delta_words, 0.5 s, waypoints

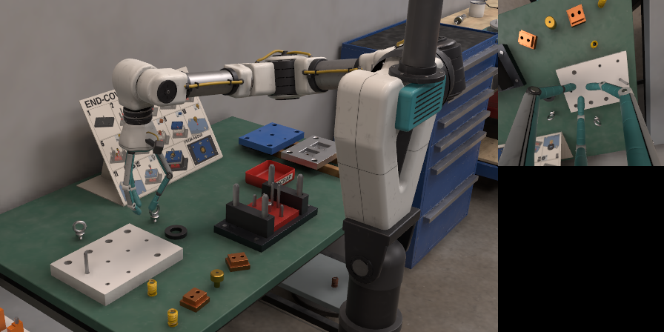R -216 728 1348, 1 100 0, -99 1 -13, 24, tips 0 -18 200, 16 9 200, -16 9 200. Base. Camera 1735, 1 42 91, 100 -3 0

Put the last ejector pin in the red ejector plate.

R left 109 down 15 near 72 tipleft 1 close 1t500500500i500500500m500500500 B500500500
